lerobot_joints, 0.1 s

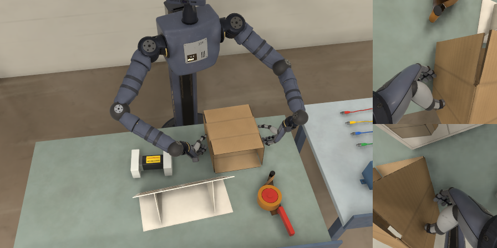R joints 59 46 -84 85 119 -65 84, 449 -96 869, -44 89 -11, 11 -7 -99, 65, tips 15 7 124, 21 87 125, 4 87 125, -12 87 121, -28 89 109. L joints 52 36 -54 62 95 -92 44, 515 190 869, -71 -62 -34, -48 7 87, 65, tips 15 -7 124, 21 -87 126, 4 -87 125, -12 -88 122, -27 -89 109. Torso joints 721. Base. Camera 1351 -486 2273, -59 20 -79, 37 93 -4
{"right_j1.pos": 58.5, "right_j2.pos": 46.0, "right_j3.pos": -83.6, "right_j4.pos": 85.4, "right_j5.pos": 118.9, "right_j6.pos": -64.9, "right_j7.pos": 83.6, "right_grip.pos": 68, "right_thumb_x.pos": 15.0, "right_thumb_y.pos": 6.8, "right_thumb_z.pos": 124.4, "right_index_x.pos": 20.8, "right_index_y.pos": 86.8, "right_index_z.pos": 124.9, "right_middle_x.pos": 4.0, "right_middle_y.pos": 86.9, "right_middle_z.pos": 125.1, "right_ring_x.pos": -12.5, "right_ring_y.pos": 87.3, "right_ring_z.pos": 121.4, "right_little_x.pos": -27.9, "right_little_y.pos": 89.2, "right_little_z.pos": 109.3, "left_j1.pos": 51.8, "left_j2.pos": 35.9, "left_j3.pos": -53.9, "left_j4.pos": 61.7, "left_j5.pos": 95.1, "left_j6.pos": -91.7, "left_j7.pos": 44.1, "left_grip.pos": 67, "left_thumb_x.pos": 14.9, "left_thumb_y.pos": -7.0, "left_thumb_z.pos": 124.4, "left_index_x.pos": 21.0, "left_index_y.pos": -86.6, "left_index_z.pos": 125.6, "left_middle_x.pos": 4.0, "left_middle_y.pos": -86.8, "left_middle_z.pos": 125.0, "left_ring_x.pos": -12.4, "left_ring_y.pos": -87.5, "left_ring_z.pos": 121.5, "left_little_x.pos": -27.4, "left_little_y.pos": -89.4, "left_little_z.pos": 108.8, "t1.pos": 720.6, "forward.pos": 0.0, "left.pos": 0.0, "turn_left.pos": 0.0}

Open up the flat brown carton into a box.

{"right_j1.pos": 58.6, "right_j2.pos": 45.9, "right_j3.pos": -83.6, "right_j4.pos": 85.5, "right_j5.pos": 118.8, "right_j6.pos": -64.8, "right_j7.pos": 83.8, "right_grip.pos": 68, "right_thumb_x.pos": 14.9, "right_thumb_y.pos": 7.2, "right_thumb_z.pos": 124.4, "right_index_x.pos": 20.8, "right_index_y.pos": 86.9, "right_index_z.pos": 124.9, "right_middle_x.pos": 4.0, "right_middle_y.pos": 86.4, "right_middle_z.pos": 125.1, "right_ring_x.pos": -12.5, "right_ring_y.pos": 87.5, "right_ring_z.pos": 121.9, "right_little_x.pos": -27.0, "right_little_y.pos": 89.5, "right_little_z.pos": 108.7, "left_j1.pos": 51.7, "left_j2.pos": 35.7, "left_j3.pos": -53.9, "left_j4.pos": 62.2, "left_j5.pos": 94.9, "left_j6.pos": -91.4, "left_j7.pos": 44.7, "left_grip.pos": 67, "left_thumb_x.pos": 14.9, "left_thumb_y.pos": -6.9, "left_thumb_z.pos": 124.4, "left_index_x.pos": 21.2, "left_index_y.pos": -86.2, "left_index_z.pos": 125.6, "left_middle_x.pos": 4.1, "left_middle_y.pos": -86.9, "left_middle_z.pos": 125.0, "left_ring_x.pos": -12.4, "left_ring_y.pos": -87.2, "left_ring_z.pos": 121.6, "left_little_x.pos": -27.4, "left_little_y.pos": -89.3, "left_little_z.pos": 108.8, "t1.pos": 720.6, "forward.pos": 0.0, "left.pos": 0.0, "turn_left.pos": 0.0}
